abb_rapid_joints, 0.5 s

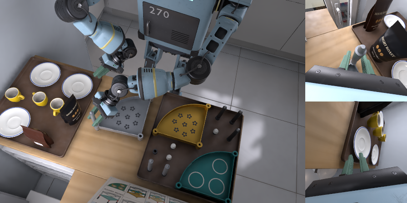R joints 106 14 -147 128 47 -96 81, 358 -255 927, 57 -56 -60, 43 -42 80, 18. L joints 79 -5 -88 59 43 -47 42, 598 -145 969, 59 -39 -71, -57 -82 -2, 32. Torso joints 520. Base. Camera 912 201 1931, -46 -13 -88, -37 93 5
T_ROB_R: MoveAbsJ [105.8,14.4,-146.5,127.8,47.4,-95.5,81.4], vmax, fine, tool0;
T_ROB_R: g_MoveTo 18.3;
T_ROB_L: MoveAbsJ [78.6,-4.5,-87.8,58.6,43.3,-47.0,41.7], vmax, fine, tool0;
T_ROB_L: g_MoveTo 31.6;
Set_torso [519.5];
Set_base [0.0,0.0,0.0];

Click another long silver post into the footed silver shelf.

T_ROB_R: MoveAbsJ [105.6,14.3,-146.6,127.5,47.4,-95.3,81.3], vmax, fine, tool0;
T_ROB_L: MoveAbsJ [83.3,6.8,-86.6,80.7,43.1,-59.0,50.6], vmax, fine, tool0;
T_ROB_L: g_MoveTo 35.6;
Set_base [0.0,-0.1,0.0];
